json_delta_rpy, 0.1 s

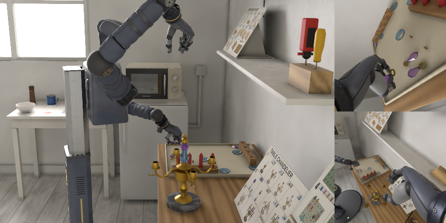R 221 -460 686, -9 33 -94, 97 26 0, 38, tips 15 21 124, 24 73 125, 7 73 125, -10 40 66, -22 39 59. L 454 153 70, 10 32 -94, -95 32 1, 1, tips 18 -34 107, 19 -57 108, 7 -43 67, -10 -42 60, -22 -40 54. Base. Camera -280 -1779 829, 32 91 -26, 94 -33 1

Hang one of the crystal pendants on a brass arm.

{"left": {"position": {"x": -9.2, "y": -23.9, "z": 7.9}, "rotation": {"roll": -3.8, "pitch": 1.6, "yaw": 0.4}, "grip": 0.00}}
